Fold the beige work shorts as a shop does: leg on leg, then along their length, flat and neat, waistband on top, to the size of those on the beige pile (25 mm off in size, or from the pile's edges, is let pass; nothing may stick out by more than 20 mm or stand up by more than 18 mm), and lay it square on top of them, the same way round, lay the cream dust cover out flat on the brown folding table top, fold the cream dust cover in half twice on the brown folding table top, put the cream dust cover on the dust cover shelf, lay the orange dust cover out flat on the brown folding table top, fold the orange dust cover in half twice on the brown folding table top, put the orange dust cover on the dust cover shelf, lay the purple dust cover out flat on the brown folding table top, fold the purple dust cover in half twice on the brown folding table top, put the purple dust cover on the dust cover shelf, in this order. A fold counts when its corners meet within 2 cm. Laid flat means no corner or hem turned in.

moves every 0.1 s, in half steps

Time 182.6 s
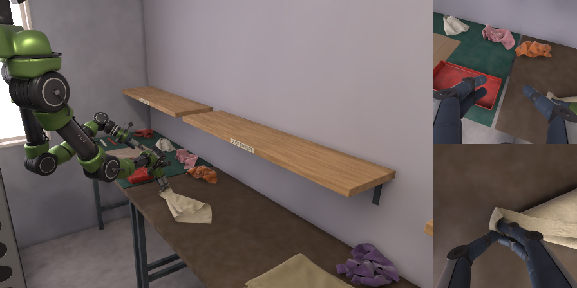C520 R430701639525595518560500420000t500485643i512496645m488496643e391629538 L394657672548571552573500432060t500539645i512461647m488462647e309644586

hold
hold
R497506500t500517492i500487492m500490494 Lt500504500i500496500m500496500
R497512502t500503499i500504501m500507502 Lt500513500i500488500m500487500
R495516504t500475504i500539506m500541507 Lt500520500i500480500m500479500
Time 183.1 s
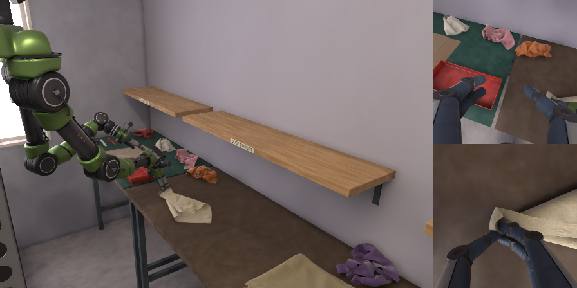C520 R430702640525595518560500420000t500485643i512497645m488497644e391629539 L394657672548571552573500432069t500544646i512457647m488458647e309644586

R495512504t500456504i500557504m500558505 Lt500520500i500480500m500479500
R493484497505500496500t500457502i500557500m500557500 Li500486499
R491452491509500491500t500471498i500536496m500535496
R488424484511500487500i500518496
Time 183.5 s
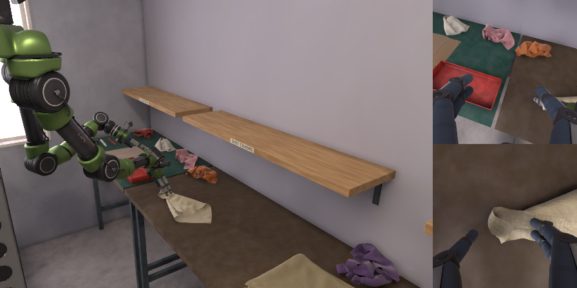C520 R430701640526594520560500420098t500441647i512555649m488557648e390630538 L394657672548571552573500432108t500563646i512438647m488438647e309644586

R492416476511500485500 L501498494t500501500
R512426455511500487500 L514502478498504501500
R533444429507500490500 L529506462498506504500
R552460408506500491500i500501500m500501500 L541508448496508505500
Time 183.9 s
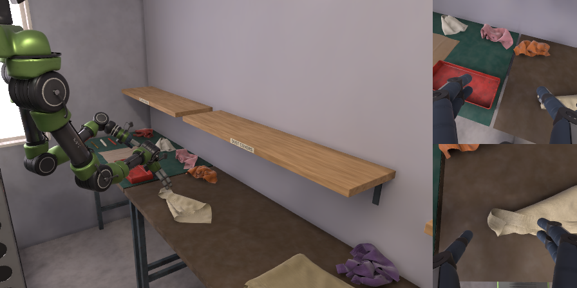C520 R430689635533591525560501420109t500436646i512562647m488562647e386635528 L396657670549571551572500431110t500564646i512437646m488437647e309644586

R559466398504500492500 L547508442496510505500
R561468394505500494500 L548510440496510505500
R560468395505500494500 L547510439496512505500
R560468395504500492500 L547510442495512504500
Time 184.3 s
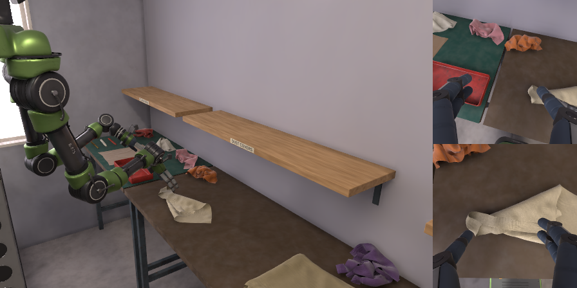C520 R440684619536589528560501420110t500436646i512563647m488563647e384640516 L403659661549574547568501427110t500564646i512437646m488437647e309644586

R560468395504500492500 L547510442494510505500
R560468395504500492500 L547510442494510505500
R560468395505500494500 L548510440495510506500
R561468397504500492500 L548510440496512505500
